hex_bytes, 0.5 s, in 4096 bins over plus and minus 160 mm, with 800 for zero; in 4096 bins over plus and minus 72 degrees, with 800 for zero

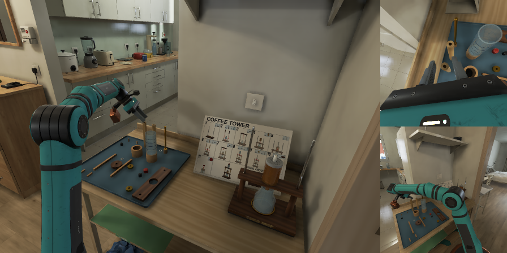R -244 478 1060, 66 75 -1, -1 0 -100, 40. Base. Camera 676, 2 44 90, 100 -4 0

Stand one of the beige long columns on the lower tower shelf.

80E7FE8037FE7FC7FBA3F800800800
